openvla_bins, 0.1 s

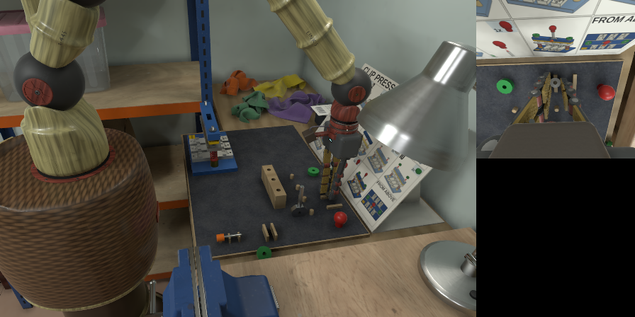R 238 79 886, -1 83 55, 20 54 -82, 19. Camera 551, 0 -84 -55

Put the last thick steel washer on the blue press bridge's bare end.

125 120 127 128 127 126 20
